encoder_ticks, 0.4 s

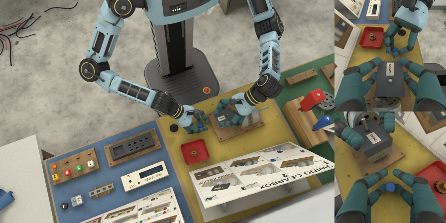R joints 26 46 -44 108 -119 50 -105, 507 -96 28, 41 58 -70, 82 -57 0, 8, tips 19 -12 131, 19 13 131, -19 16 131, -19 -14 132. L joints 42 14 -36 81 -110 83 -143, 522 -19 84, -1 -69 -73, -100 1 0, 36, tips 19 26 131, 19 -26 131, -19 -33 132, -19 33 132. Torso joints 667. Base. Camera 826 -289 1165, -35 7 -93, 35 93 -7
2344,2566,1547,3280,692,2614,852,8,19,-12,131,19,13,131,-19,16,131,-19,-14,132,2524,2203,1640,2974,792,2990,423,36,19,26,131,19,-26,131,-19,-33,132,-19,33,132,667,0,0,2048

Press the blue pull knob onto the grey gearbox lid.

2347,2563,1546,3275,694,2616,849,0,19,-4,130,19,4,130,-19,13,130,-19,-10,130,2520,2202,1636,2958,791,2981,410,36,19,26,131,19,-26,131,-19,11,114,-19,-11,113,666,0,0,2048
